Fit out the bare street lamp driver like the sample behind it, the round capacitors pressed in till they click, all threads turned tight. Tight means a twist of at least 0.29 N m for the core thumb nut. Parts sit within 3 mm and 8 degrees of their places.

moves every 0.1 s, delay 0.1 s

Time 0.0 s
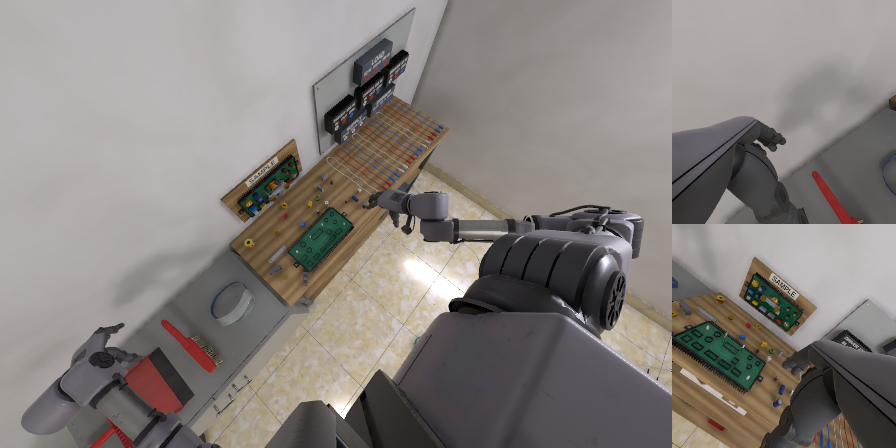C569 R540684327500600500426500567096t515488623i526605624m505606625r484606622l460602603e629607281 L346684227500600500574500433096t515512623i526395624m505394625r484394622l460398603e435641174

hold
Rm500498500
Rm500481499r501490501l500498501
Rm500456485r504458494l505476507
Rm500444462r505436467l511447495
Ri500499500m500457456r504447447l512439467
Rm500480467r501475456l508459453
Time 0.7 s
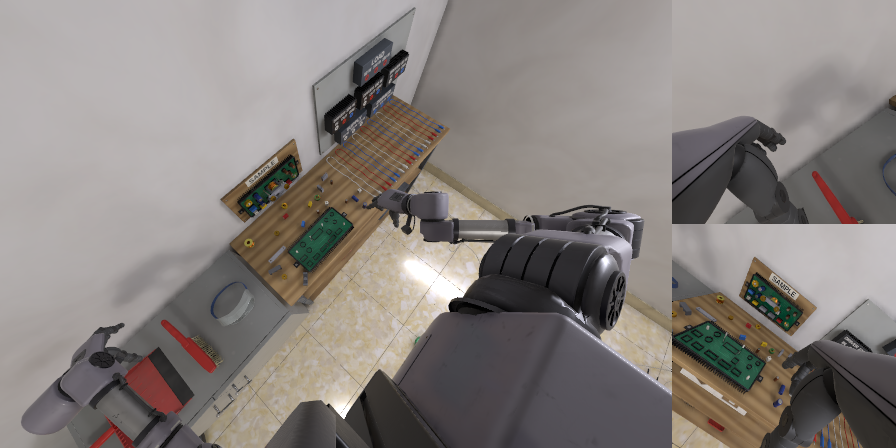C569 R540684327500600500426500567077t515488623i526605624m505554601r488552605l469563607e629607281 L346684227500600500574500433096t515512623i526395624m505394625r484394622l460398603e435641174

Rm500495486r500496477l502488464
Ri500501500m500498493r500499493l499501484
Rm500500495r500500495l500501494
R500500502500501500500r500501496l500500496
R500501509501503499500
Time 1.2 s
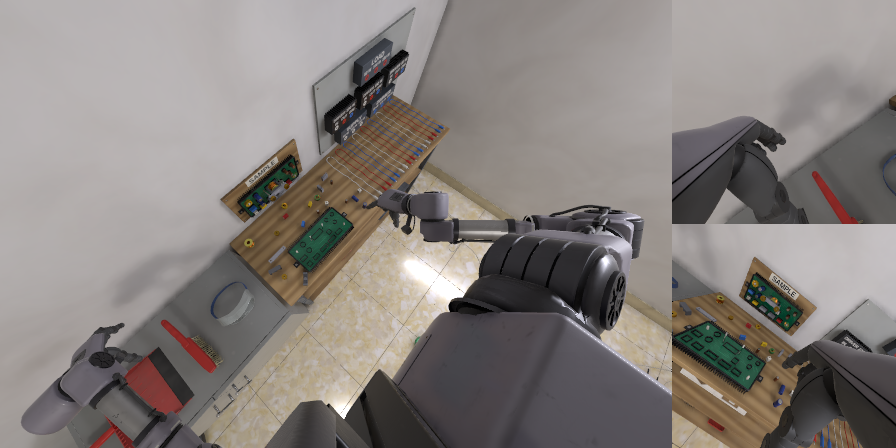C569 R540684327500600500426500567072t515488623i526605624m505543575r489539568l473538561e629607281 L346684227500600500574500433096t515512623i526395624m505394625r484394622l460398603e435641174

R501501521502507499500
R501502535502512499500
R502500546503517498500
R502499553503521498500
R502496557503523499500
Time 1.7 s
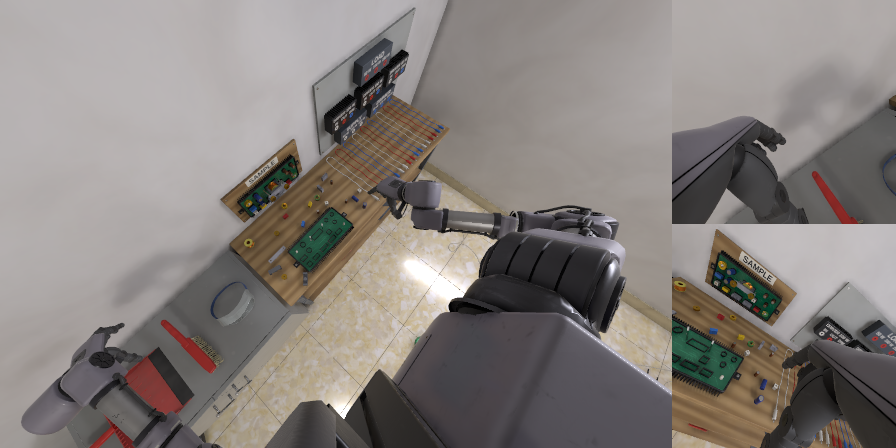C569 R541685343503600503441499581072t515488623i526605625m505543574r489540566l473538559e625613283 L346684227500600500574500433096t515512623i526395624m505394625r484394622l460398603e435641174

R502494557502524500500
R501492553501525501500
R500491546500523502500
R499491539499521502500
R498491531498518502500
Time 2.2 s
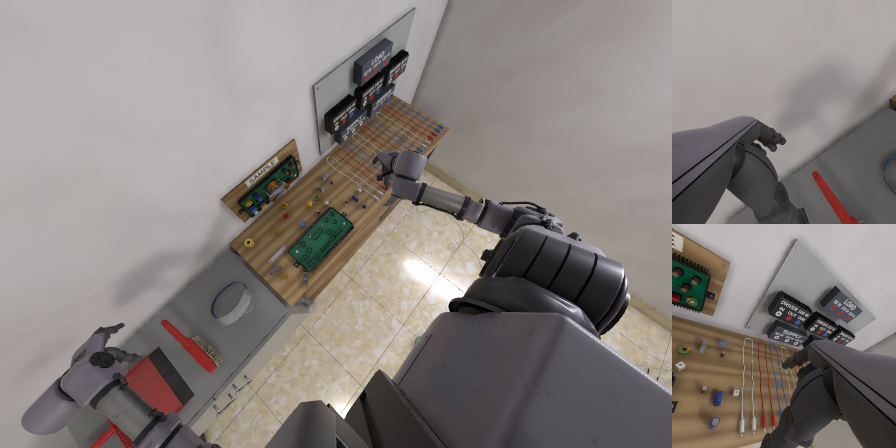C569 R542681370502600502479498598072t515488623i526605625m505543574r489540566l473538559e610626291 L346684227500600500574500433096t515512623i526395624m505394625r484394622l460398603e435641174

R497493521499512502500
R498496512499507501500
R500499504
hold
hold
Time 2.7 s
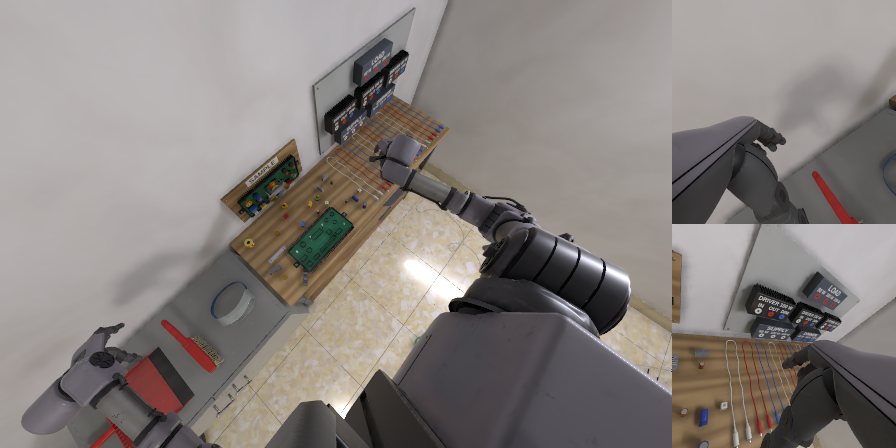C569 R541679378500600499495501600072t515488623i526605625m505543574r489540566l473538559e601630296 L346684227500600500574500433096t515512623i526395624m505394625r484394622l460398603e435641174

R500500500
Rt500501500i500498500 L500500498
R500499500t500504501i499495501 L504502487499499502500
R500498500t500508501i499492501 L509504473498497503500
Rt500510501i499491501 L517506459497497504500
Rt500511500i499490500 L524504453497498506500
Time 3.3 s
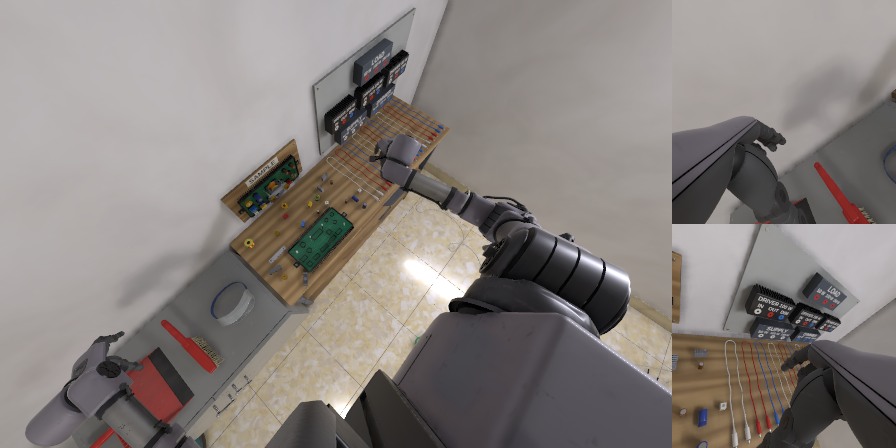C569 R541678378500600500495500600063t515493624i525598626m505543574r489540566l473538559e601630296 L348685219497600498576501435096t515512623i526395624m505394625r484394622l460398603e438642168

Rt500511500i499490500 L535499452497500506500
Rt500511500i499489500 L547494454497502506500
Rt500511500i499489500 L558488464498505504500
Rt500511500i499489500 L567485474499508502500
Rt500511500i499489500 L568483486501510499500
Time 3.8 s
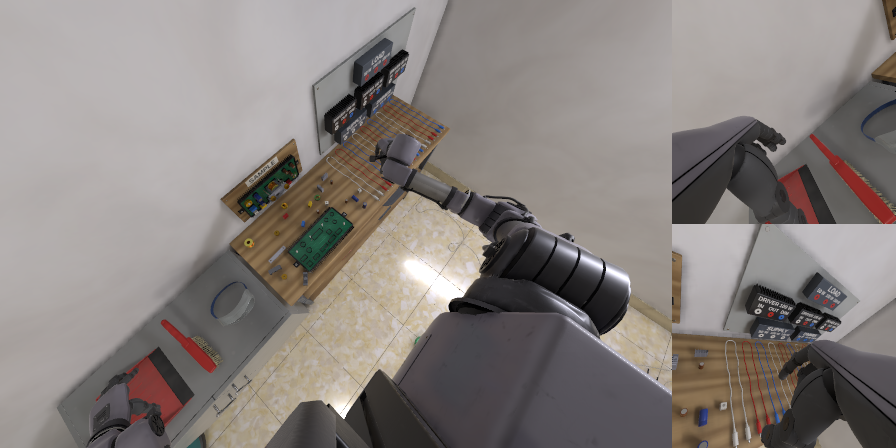C569 R541678378500600499495501600038t515510624i524582626m505543574r489540566l473538559e602630296 L371682197486599494573506432096t515512623i526395624m505394625r484394622l460398603e453639132

Rt500510500i499489500 L563485495502510497500
Rt500508500i500495500 L555486500503509496500
Rt500502500i500498500 L545489502502507495500
Rt500508498i499487497m500500499r500500499l500500499 L526494502501504496500
Rt500499500i500498500m500500501r500499500l500500501 L509498502
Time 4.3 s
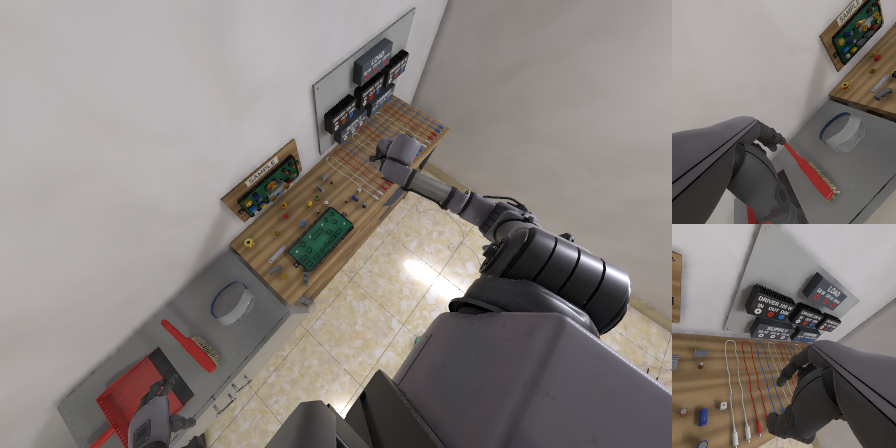C569 R541678378500600500495500600021t515521624i523571626m505543574r489540566l473538559e601630296 L400675195490599498562505422096t515512623i526395624m505394625r484394622l460398603e462623108

Rt500502500l500500501
Rm500500501l500500501 L499500500
Ri500502500
Rr500501500
B503500500
B514500500
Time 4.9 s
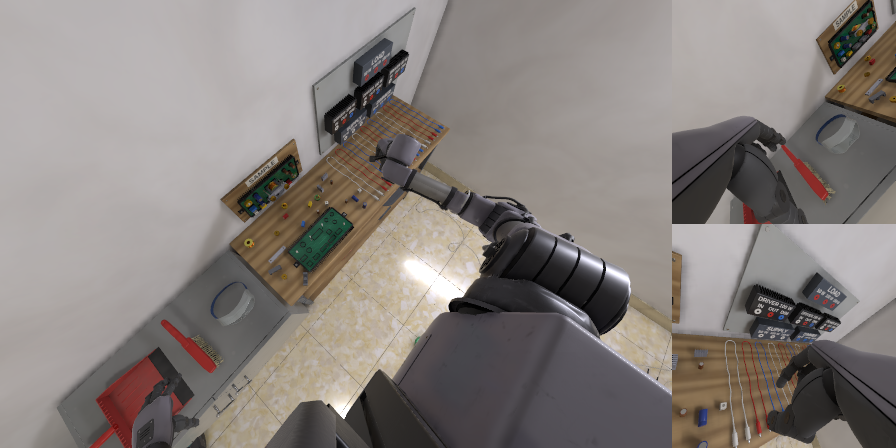C569 R541678378500600500495500600017t515524624i522569625m505543575r489540566l473538560e601630296 L401675195491600499562504422096t515512623i526395624m505394625r484394622l460398603e462621107

B526500500
B531500500
B524500500
hold
hold
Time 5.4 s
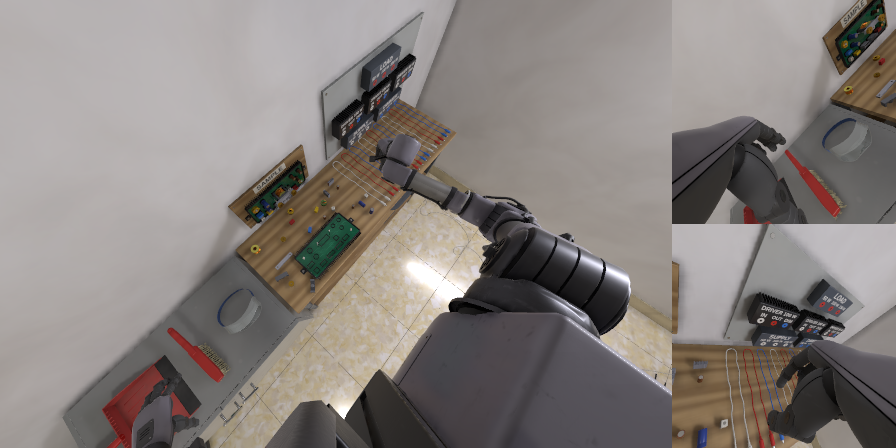C568 R539676386500600500495500600017t515524624i522569625m505543575r489540566l473538560e600628304 L399673202491600499562505422096t515512623i526395624m505394625r484394622l460398603e462620114

hold
hold
hold
hold
R500501500 L500501500
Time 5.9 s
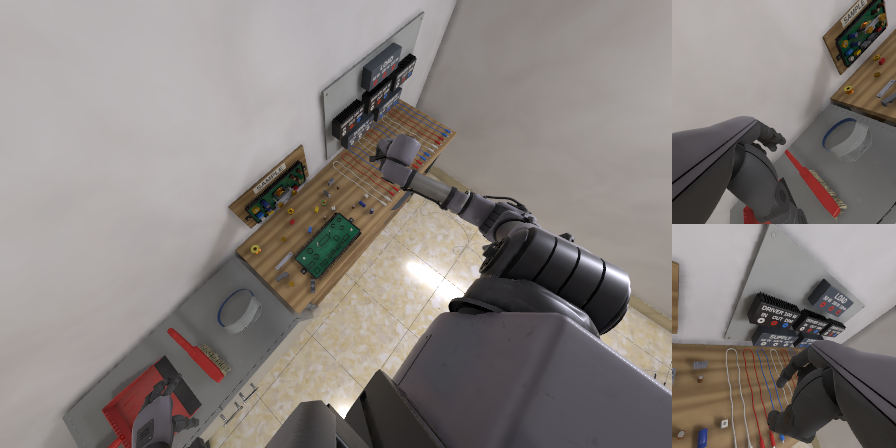C568 R540676385500600500495500600017t515524624i522569625m505543575r489540566l473538560e601628303 L401673201491600499562504422096t515512623i526395624m505394625r484394622l460398603e462619113

R500506500e500506500 L500505500e500506500
R500512500e500512500 L500512500e499512500
R500519500e500519500 L500519500e500519500
R500524500e499523499 L500524500e504525502
R500526500e498525498 L500526500e505528504
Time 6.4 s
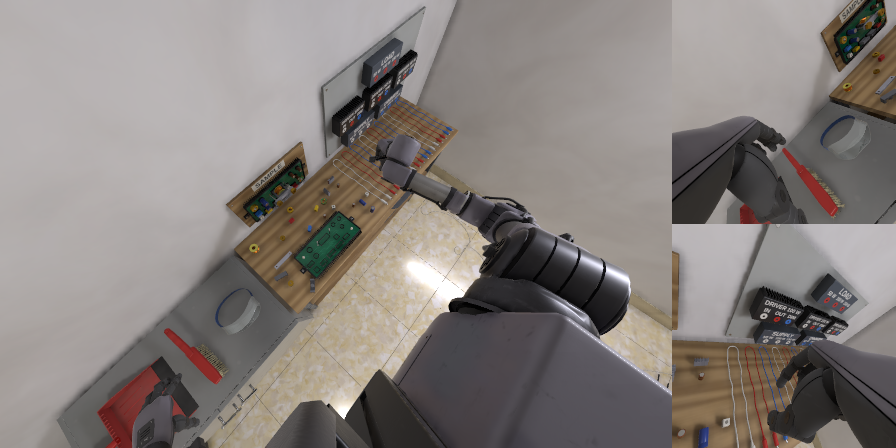C569 R545678384500600500495500600017t515524624i522569625m505543575r489540566l473538560e606628302 L406675200491600499562504422096t515512623i526395624m505394625r484394622l460398603e468620113

R500525500e498524498 L500526500e504527503
R500522500e500522500 L500522500e501523501
R500521500e500521500 L500520500e500521500
R500519500e501519501 L500519500e499519499
R500519500e501520501 L500519501e499519499
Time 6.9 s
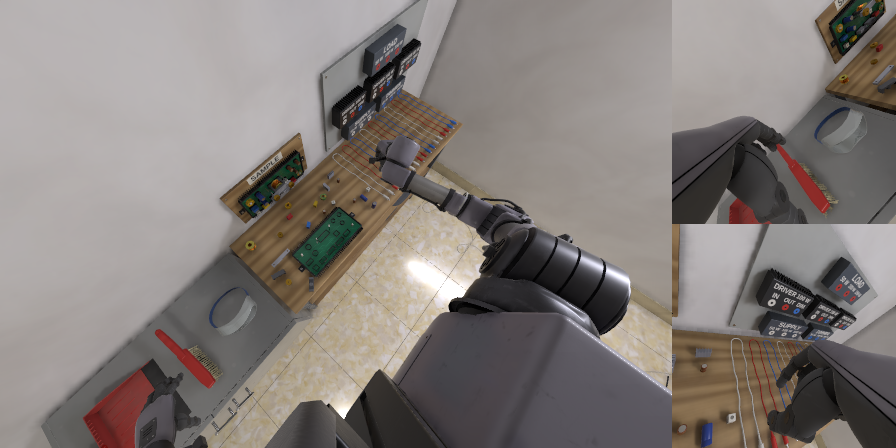C569 R539679380500600500495500600017t515524624i522569625m505543575r489540566l473538560e599629297 L399675197491600499562504422096t515512623i526395624m505394625r484394622l460398603e463621110

R500522500e500522500 L500521501e500522500
R500521500e500521500 L500521500e499521500
R500520500e500521500 L500521500e499520500
R500521500e500521500 L500521500e500521500
R500521500e500521500 L500521500e500521500
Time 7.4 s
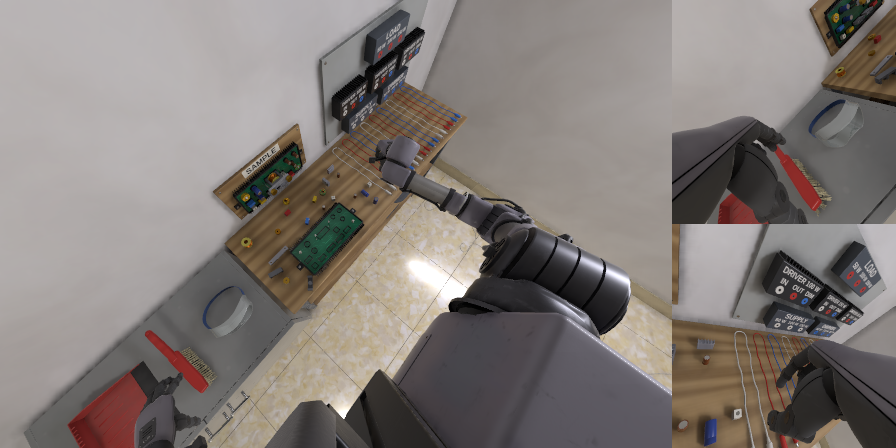C569 R544680383500600500494500600017t515524624i522569625m505543575r489540566l473538560e605629301 L406676199491600499563504422096t515512623i526395624m505394625r484394622l460398603e470622112

R500520500e501520501 L500519500e498519498
R500514500e504516503 L500514500e492512495
R500507500e503509503 L500508500e494506496
hold
R500500500 L500500500
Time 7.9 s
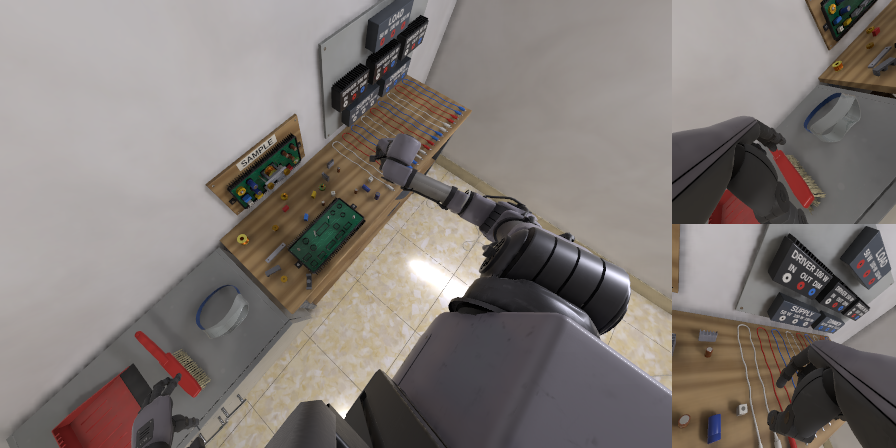C568 R542675382500600500494500600017t515524624i522569625m505543575r489540566l473538560e604627301 L404672198491600499563504422096t515512623i526395624m505394625r484394622l460398603e467618110

hold
hold
R500502500500502500500
R497507497500509500500
R494513493500519500500
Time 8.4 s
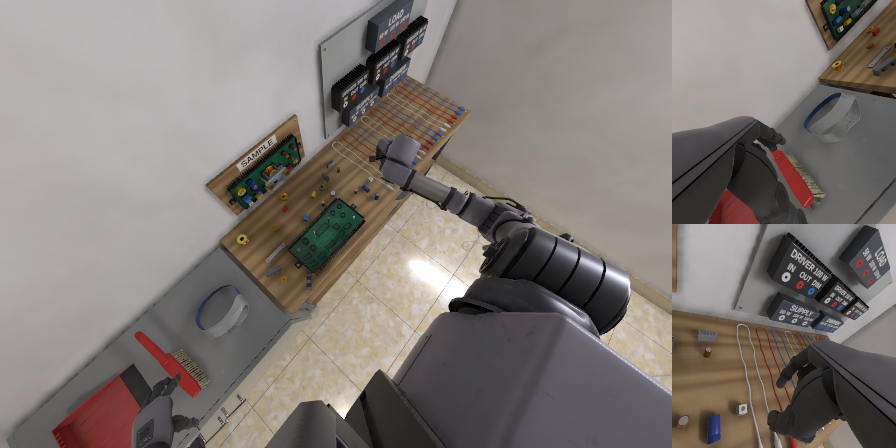C569 R542676382500600500496500600017t515524624i522569625m505543575r489540566l473538560e604627300 L404672197491600499563504422096t515512623i526395624m505394625r484394622l460398603e467618110

R491521488500530500500
R488526485500538500500
R486529484500541499500
R487529484500541499500
R488529485500541499500
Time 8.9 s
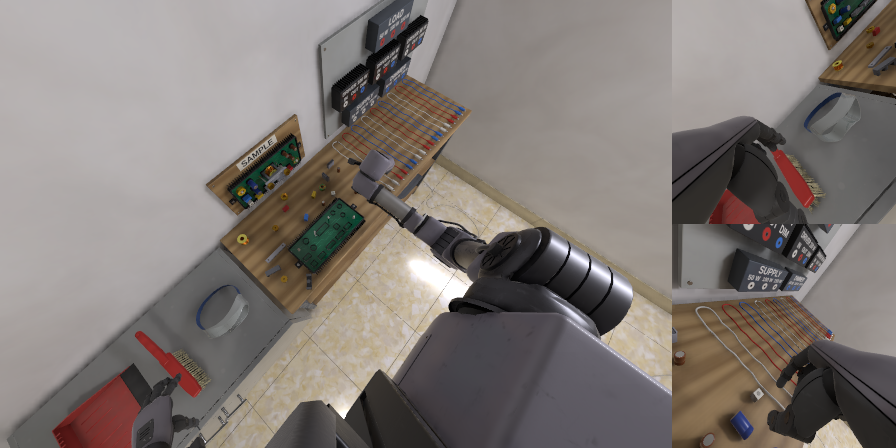C569 R537688375499600499553501585017t515524624i522569625m505543575r489540566l473538560e578644290 L404672197491600498563504422096t515512623i526395624m505394625r484394622l460398603e467619110

R489527486500538499500
R491522491500528499500
R495516496501515499500
R499509499500507500500
R499503499500502500500
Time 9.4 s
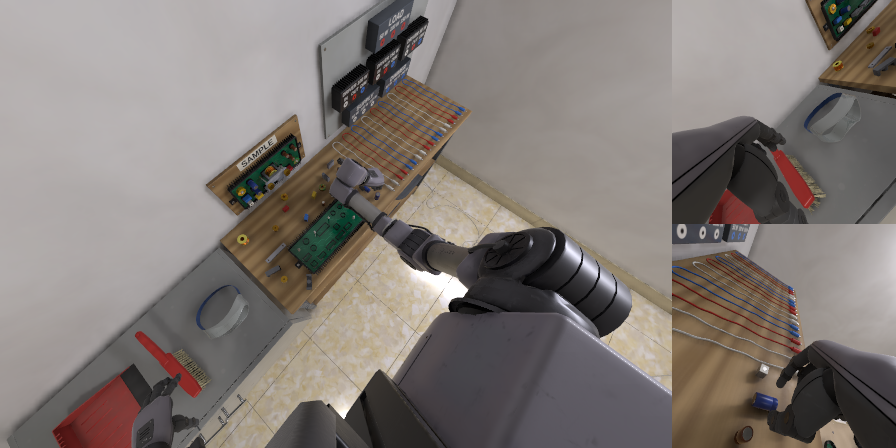C569 R533699370500600500587500549017t515524624i522569625m505543575r489540566l473538560e556646289 L404672197491600499563504422096t515512623i526395624m505394625r484394622l460398603e467619110

hold
hold
R500509503500499500500t500501500i500499500
R499517506500498500500t500504500i500496500
R498517505500498500500
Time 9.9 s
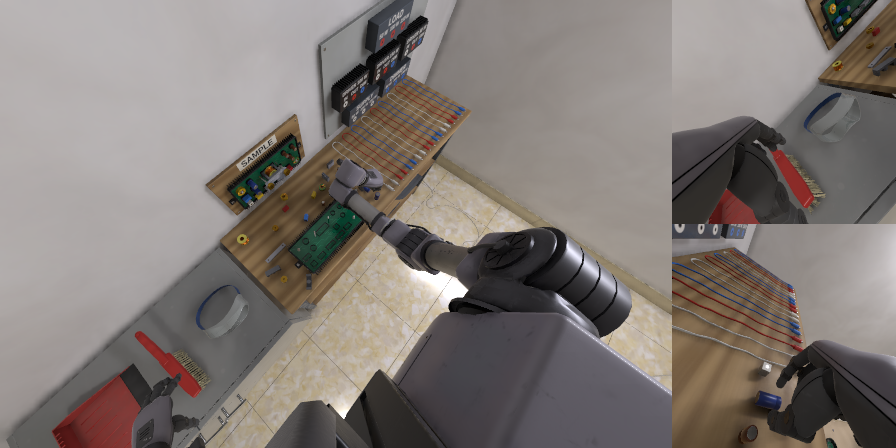C569 R532702371500600500587500549016t515525624i522569625m505543575r489540566l473538560e555646289 L404672197491600499563504422096t515512623i526395624m505394625r484394622l460398603e467618110

R498512503t500504500i500496500
R499507502t500503500i500496500
Rt500503500i500496500
Rt500503500i500496500
Rt500503500i500495500
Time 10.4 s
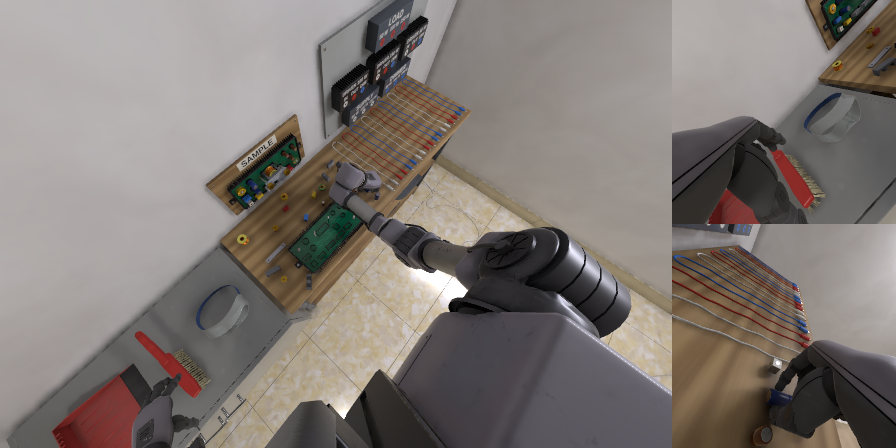C569 R532706372500600500587500550008t515530624i522562626m505543575r489540566l473538560e553645291 L404672197491600499563504422096t515512623i526395624m505394625r484394622l460398603e467618110

Rt500499500i500499500
Rt500504499i500495498m500500499r500500499l500500499
Rt500510497i499490496m500500497r500500497l500500497
Rt501515496i499487495
Ri499489496m500500497r500500497
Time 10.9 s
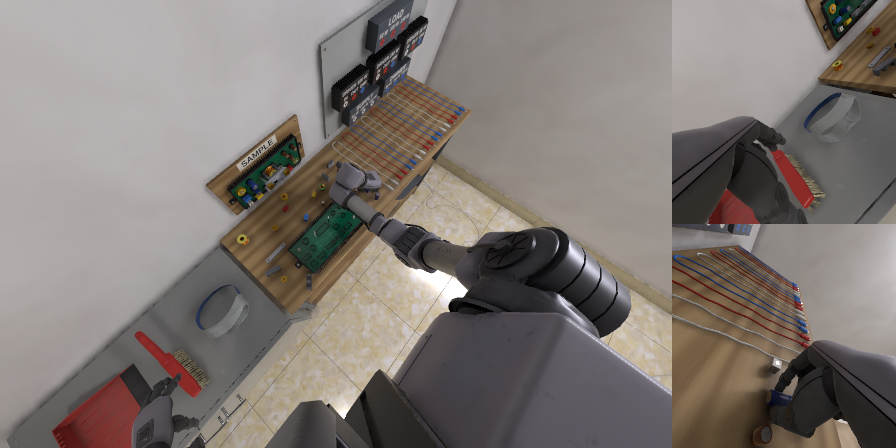C569 R532706372500600500587500550006t514531624i522559625m505543573r489540564l473538558e553645290 L404672197491600499563504422096t515512623i526395624m505394625r484394622l460398603e467618110

R500499500i499488496m500500497r500500497l500500498
R500495499500498500500t503513496m500500497l500500498
R500491500500495500500m500500497r500500497l500500498
R499491503500483500500m500500497r500500497l500500498
R496494508500471500500
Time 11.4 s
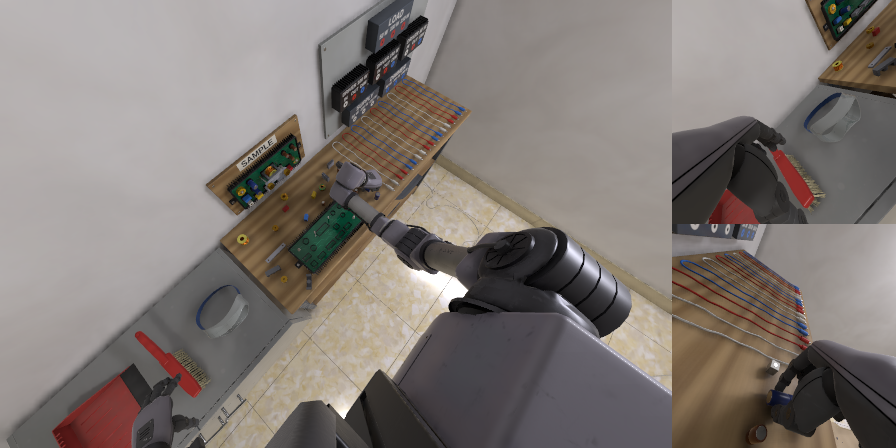C569 R531704372500600500584500555004t514532624i522560625m505544568r489540560l473538555e554646290 L404672197491600499563504422096t515512623i526395624m505394625r484394622l460398603e467618110

R494497510500462500500t504512496i499487495m500500497r500501497l500501498
R492498511500459500500
R492498512501457500500m500500497l500501498
R492498513501458500500m500501498r500501499l500501498
R493498513501458501500
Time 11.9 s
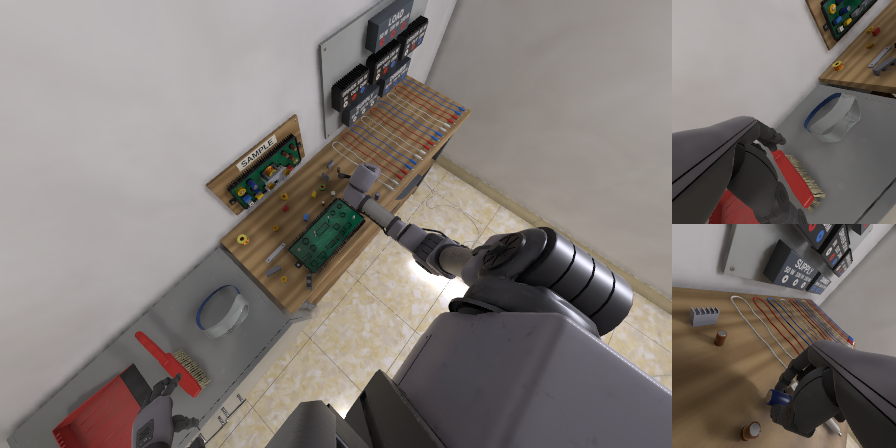C569 R528702378501600500528499596005t515532624i522560625m505544564r488541557l473539552e567647287 L404672197491600499563504422096t515512623i526395624m505394625r484394622l460398603e467618110

R492498512500458501500
R493499512500457501500
R492498513501456501500
R492498513501457501500
R493499512500461501500
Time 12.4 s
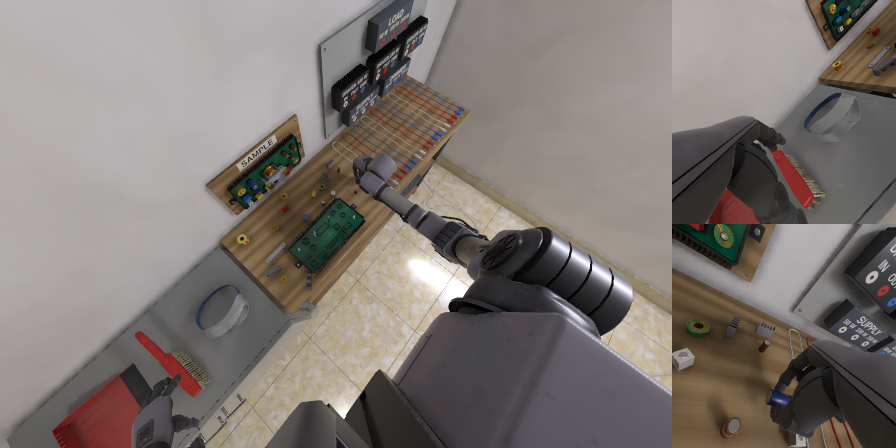C569 R524702384500600501453499588005t515532624i522560625m505545564r488542556l472539551e579642293 L404672197491600499563504422096t515512623i526395624m505394625r484394622l460398603e467618110

R495502509500472501500
R497505505500484501500
R498505501499493501500
hold
R500499501
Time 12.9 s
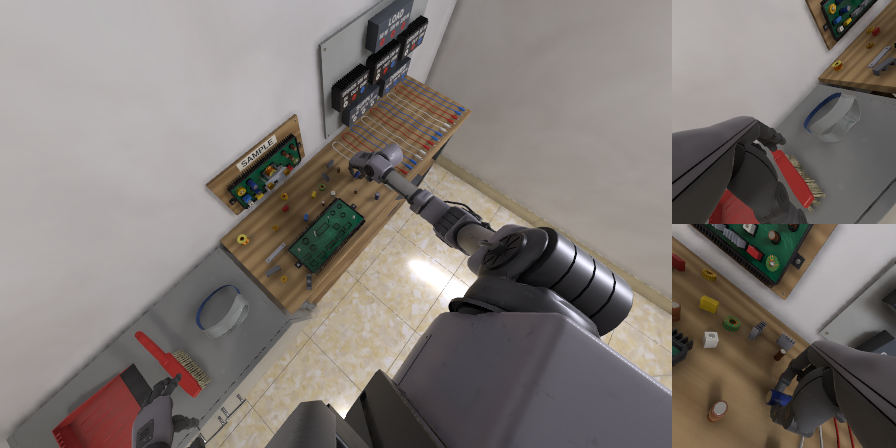C569 R522703387499600501425499566005t515532624i522560625m505545564r488542556l472539551e580637302 L404672197491600499563504422096t515512623i526395624m505394625r484394622l460398603e467618110

hold
R500501500
R500504500
R499506499
R499507499
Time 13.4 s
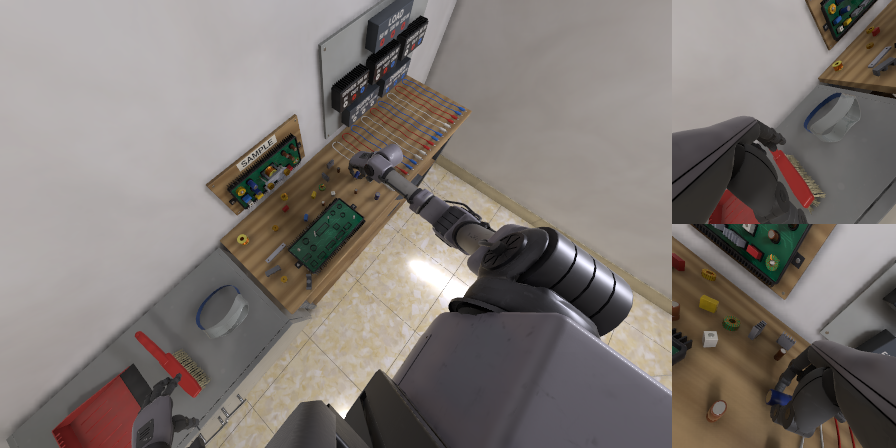C569 R522704387499600501425499566005t515532624i522560625m505545564r488542556l472539551e579637302 L404672197491600499563504422096t515512623i526395624m505394625r484394622l460398603e467618110

R500506500
R500504500
R500502500
hold
hold
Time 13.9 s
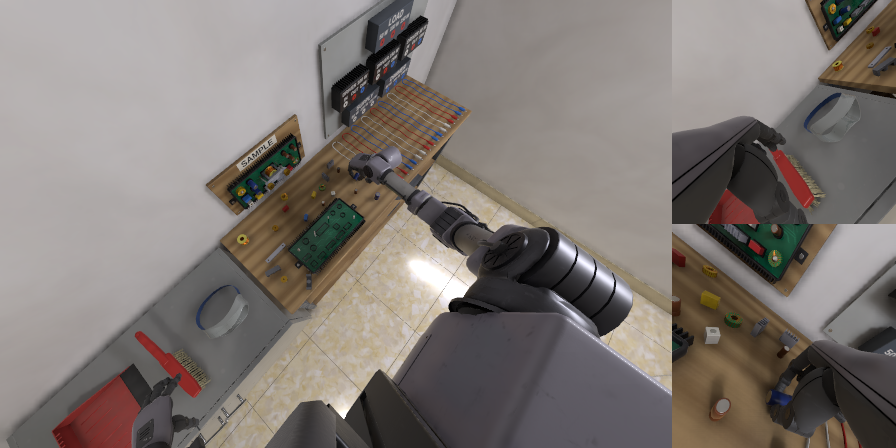C569 R522706387499600501425499566005t515532624i522560625m505545564r488542556l472539551e578638302 L404672197491600499563504422096t515512623i526395624m505394625r484394622l460398603e467618110

Rt502510498i499491497m500500499r500501500l500501500
R500499500t501503499i500497499m500500499r500501500
Rt500499500i500501500m500500501r500499500l500499500
Rm500500501r500499500l500499500
R500499500t500499500i500501500
R500497500501500500500
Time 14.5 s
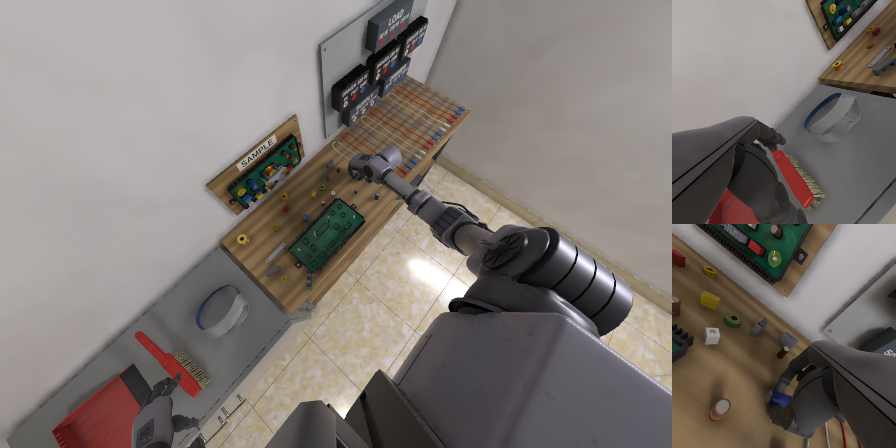C569 R522706387499600501425499566008t515530624i522561625m505544564r488542556l473539551e578638302 L404672197491600499563504422096t515512623i526395624m505394625r484394622l460398603e467618110

R500493499503500498500t500497500i500503500
R499490497506501495500t500495500i500506500m500499503r500499503l500500502
R495489493514502488500t500495500m500499506r500499505l500499505
R492491490522503482500i500504500m500500506r500499507
R491493488526504479500i500502500m500500506r500499506l500499505
